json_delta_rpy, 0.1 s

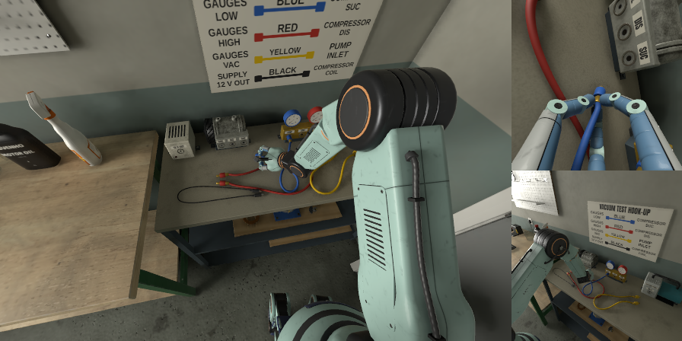R 565 216 27, 57 51 -64, 82 -43 38, 8, tips 0 -12 146, 11 7 146, -10 6 146. Base. Camera 45 214 667, 58 3 -82, 6 -100 0

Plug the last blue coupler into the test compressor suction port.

{"arm": {"position": {"x": 0.1, "y": 1.9, "z": 3.2}, "rotation": {"roll": 0.6, "pitch": -1.0, "yaw": -1.0}, "grip": 0.00, "thumb": {"thumb_x": 0.0, "thumb_y": 4.2, "thumb_z": -1.8}, "index": {"index_x": -5.1, "index_y": -3.4, "index_z": -2.9}, "middle": {"middle_x": 4.9, "middle_y": -3.6, "middle_z": -3.0}}}
